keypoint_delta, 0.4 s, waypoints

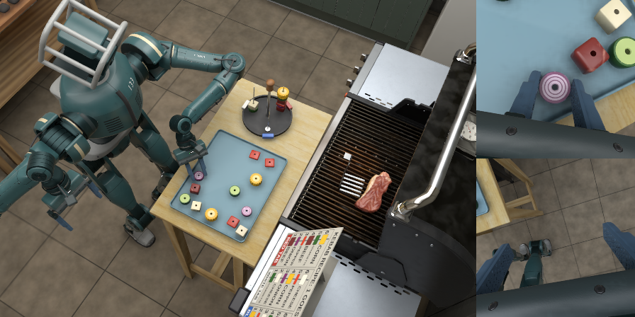R -446 1168 484, 24 96 -17, -56 -1 -83, 110. L -149 1431 732, 26 82 -51, -89 0 -45, 37. Base. Camera 1453, 0 87 49, 100 0 0

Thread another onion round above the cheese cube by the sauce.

R500500500 L501485501505500503497500499
